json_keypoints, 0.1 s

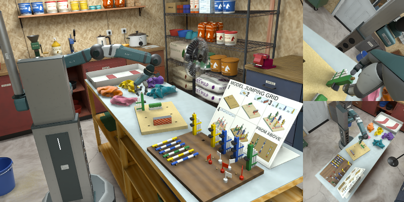R -90 -552 139, 14 -5 -99, 6 100 -5, 16, tips 15 25 124, 15 69 125, 7 43 74. Base. Camera -1576 -331 684, 91 -17 -37, -21 -97 -7
{"arm": {"points": [-106.2, -545.2, 257.8, -90.9, -569.7, 139.9, -88.7, -533.7, 138.2], "thumb": [15.4, 24.7, 124.1], "index": [15.2, 68.5, 125.4], "middle": [6.6, 43.2, 73.5]}, "base": [0.0, 0.0, 0.000]}

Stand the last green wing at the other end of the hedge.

{"arm": {"points": [-105.8, -545.3, 275.9, -90.1, -570.1, 158.1, -88.1, -534.1, 156.3], "thumb": [14.8, 24.6, 124.2], "index": [15.0, 68.9, 125.3], "middle": [6.6, 43.5, 73.1]}}
